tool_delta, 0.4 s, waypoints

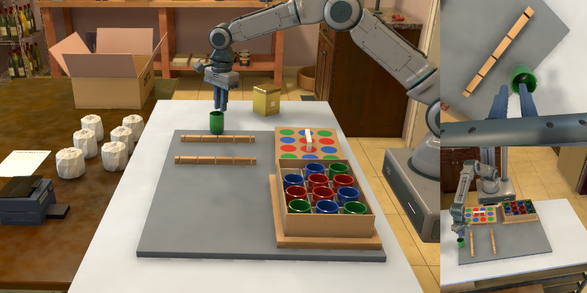R -1 516 1375, -3 100 3, -68 -5 74, 17. Base. Camera 632, 0 43 90, 100 0 0

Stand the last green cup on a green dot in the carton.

R498497535501500499500 B500500500
